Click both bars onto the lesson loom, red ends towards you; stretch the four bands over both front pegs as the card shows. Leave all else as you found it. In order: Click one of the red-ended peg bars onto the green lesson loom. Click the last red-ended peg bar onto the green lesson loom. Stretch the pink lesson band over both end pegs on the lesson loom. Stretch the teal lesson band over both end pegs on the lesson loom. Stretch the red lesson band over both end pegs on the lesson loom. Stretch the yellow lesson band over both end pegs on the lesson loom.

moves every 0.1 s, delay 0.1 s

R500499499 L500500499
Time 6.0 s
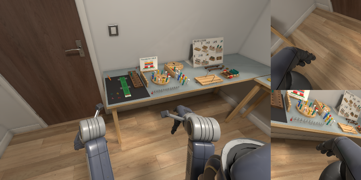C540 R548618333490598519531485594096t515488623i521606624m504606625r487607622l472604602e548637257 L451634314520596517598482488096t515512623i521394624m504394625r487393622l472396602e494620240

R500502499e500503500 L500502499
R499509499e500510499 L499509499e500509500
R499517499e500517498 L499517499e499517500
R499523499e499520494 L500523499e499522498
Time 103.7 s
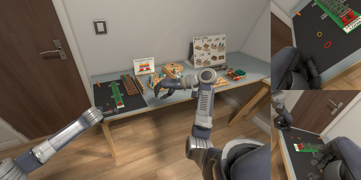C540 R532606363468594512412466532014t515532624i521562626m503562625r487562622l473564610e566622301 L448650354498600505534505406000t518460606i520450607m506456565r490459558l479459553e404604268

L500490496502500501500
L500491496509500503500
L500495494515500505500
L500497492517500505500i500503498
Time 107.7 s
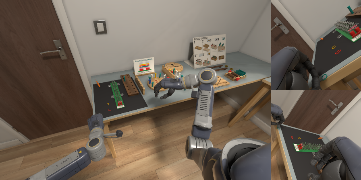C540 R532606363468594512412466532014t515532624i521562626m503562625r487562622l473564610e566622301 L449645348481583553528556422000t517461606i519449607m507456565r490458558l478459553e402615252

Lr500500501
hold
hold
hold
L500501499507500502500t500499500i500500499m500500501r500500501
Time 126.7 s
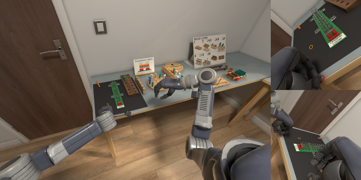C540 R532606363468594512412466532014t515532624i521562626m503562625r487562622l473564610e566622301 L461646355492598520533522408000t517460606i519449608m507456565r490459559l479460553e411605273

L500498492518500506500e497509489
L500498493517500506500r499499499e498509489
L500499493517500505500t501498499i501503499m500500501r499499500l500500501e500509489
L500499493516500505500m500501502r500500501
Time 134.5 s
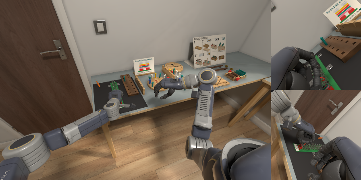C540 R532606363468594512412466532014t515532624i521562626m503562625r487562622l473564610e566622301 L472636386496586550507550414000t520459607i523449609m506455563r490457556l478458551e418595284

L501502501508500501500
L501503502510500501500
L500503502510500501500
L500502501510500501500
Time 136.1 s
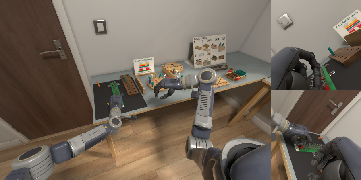C540 R532606363468594512412466532014t515532624i521562626m503562625r487562622l473564610e566622301 L473639386494568573506573432000t520459607i523449609m506455563r490457556l478458551e420605279

L495499496m500501503r500501502
L494499497500498500500i500504497r500501503l501501502
L494499497499496500500m500501503
L493498497496496497500
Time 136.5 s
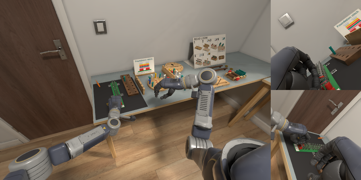C540 R532606363468594512412466532014t515532624i521562626m503562625r487562622l473564610e566622301 L471639385493568573506573432000t518459607i520449608m506456565r490458558l479459552e419606278

L491498497493497493500l500500501
L490498498491498491500
L491500497491498490500e492495499
L492502497492496489500t500496498
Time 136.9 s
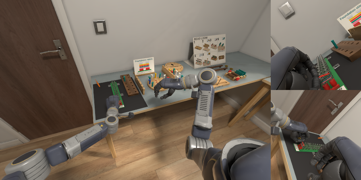C540 R532606363468594512412466532014t515532624i521562626m503562625r487562622l473564610e566622301 L468639383496575566516566426000t518459607i520449608m506456566r490458559l478459554e417606276

L496504498492496489500i501505497m500499499l501500499
L497504500492496488500t501494497i501506496m500499498r500500498
L496503502493496488500i501507496r500499498l500499498
L496502503494495488500t501493496m500500498r500499498
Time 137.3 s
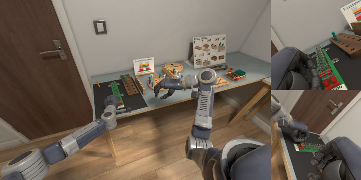C540 R532606363468594512412466532014t515532624i521562626m503562625r487562622l473564610e566622301 L467641383507582557530553420000t518459607i520449608m506456566r490458559l479459553e416605276

L496501504494495488500i501507495
L495501505495495489500m500500498r500500499l500500499
L496501505497496491500
L498500503498498494500t498495498i496504498m500499500
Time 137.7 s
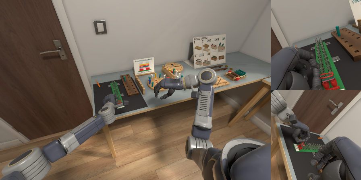C540 R532606363468594512412466532014t515532624i521562626m503562625r487562622l473564610e566622301 L466642385518584551544539419000t520459607i524450608m506455563r490457557l478458552e417605277

L498500501t499495497m500500502r500500501l501500501
L499502497t499494497i497505497
L499505494t501493496i500506496m500500501e499501499
L499506493m500500499r500500499
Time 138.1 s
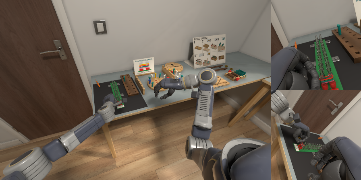C540 R532606363468594512412466532014t515532624i521562626m503561625r487562622l473564610e566622301 L466643385522584549547535419000t517460607i519450608m506455564r490457557l478458552e417606277

L500505493l500500499
hold
L499502496
Lr500499499
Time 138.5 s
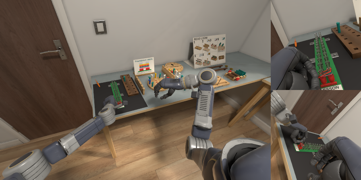C540 R532606363468594512412466532014t515532624i521562626m503562625r487562622l473564610e566622301 L467645383521584550547535419000t516459607i519449608m506455563r490457556l478458551e417606276

L499501497
L499501497
hold
L499501497
L500501497
hold
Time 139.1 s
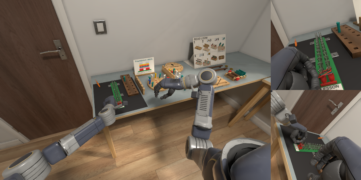C540 R532606363468594512412466532014t515532624i521562626m503562625r487562622l473564610e566622301 L467645383522584549547535419000t516459607i519449608m506455563r490457556l478458551e417607276

L499501497
hold
L499501497
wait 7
L499500498
L498498501
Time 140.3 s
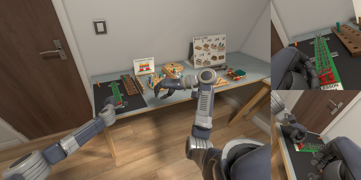C540 R532606363468594512412466532014t515532624i521562626m503562625r487562622l473564610e566622301 L467645382522584549547535419000t517459607i519449608m506455563r490457556l478458551e417607275

L497495503
L498495504
L499496504
hold
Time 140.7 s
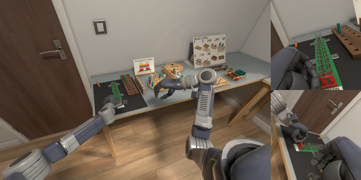C540 R532606363468594512412466532014t515532624i521562626m503561625r487562622l473564610e566622301 L467644384522584549547535419000t517459607i519449608m506455563r490457556l478458551e417606277

hold
hold
L499498496
L499497494
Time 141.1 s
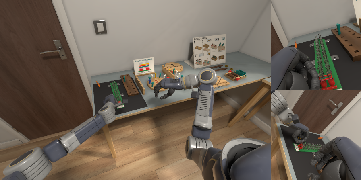C540 R532606363468594512412466532014t515532624i521562626m503562625r487562622l473564610e566622301 L467643384521584549547535419000t517459607i519449608m506455563r490457556l478458551e418606277

L499496494
L499497495
L499498498500499500500
L498498501
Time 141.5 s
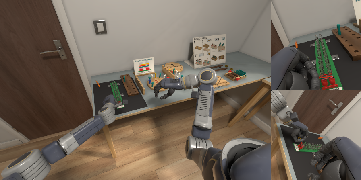C540 R532606363468594512412466532014t515532624i521562626m503561625r487562622l473564610e566622301 L467642383521584549548535419000t517459607i519449608m506455563r490457556l478458551e417606276

L498499503
L499500503
L499500502
hold
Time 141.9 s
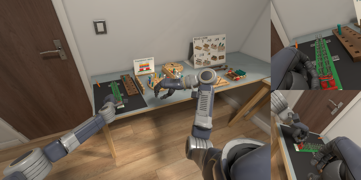C540 R532606363468594512412466532014t515532624i521562626m503562625r487562622l473564610e566622301 L467642384521584549548535420000t517459607i519449608m506455563r490457556l478458551e418606277

hold
L499499496
L499499493
L499500493
Le497499500
